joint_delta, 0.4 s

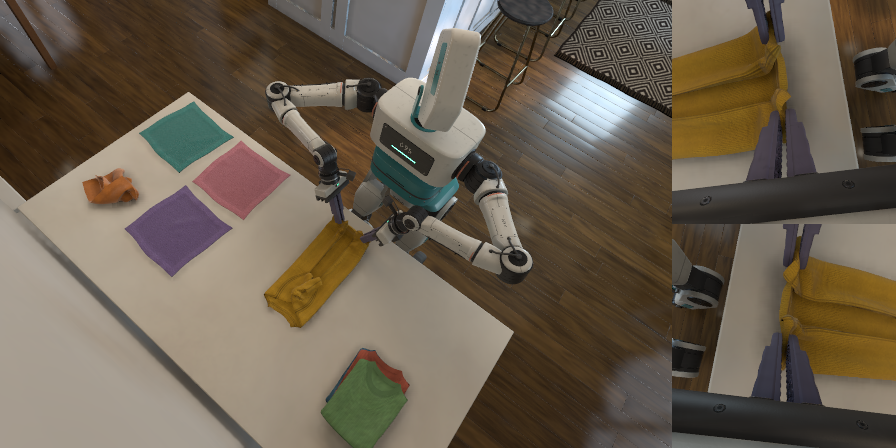R joints 80 50 -85 130 -98 64 -17, 365 -56 854, 11 46 -88, 98 7 17, 6. L joints 99 50 -105 135 -102 54 1, 356 60 853, 19 -43 -88, -98 -7 -17, 6. Torso joints 280. Base. Camera 970 332 2128, -40 -26 -88, -67 73 9

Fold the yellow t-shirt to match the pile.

R531474528442577535466501 L526501533448611520424500 B500500500
